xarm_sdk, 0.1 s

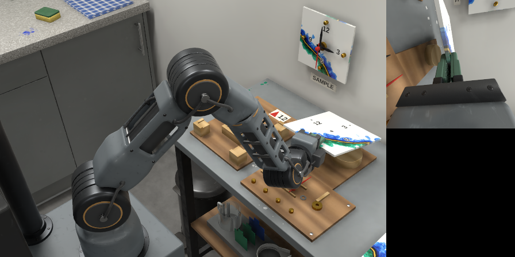R 599 -132 970, 95 23 -22, 21 7 97, 6. Camera -171 -634 1747, 47 62 -63, 76 -64 -6
arm.set_servo_cartesian([598.5, -131.6, 969.6, 102.8, 1.0, 104.1])
arm.set_gripper_position(53)

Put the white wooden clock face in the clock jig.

arm.set_servo_cartesian([580.0, -81.8, 983.7, 102.4, 0.9, 91.4])
arm.set_gripper_position(4)
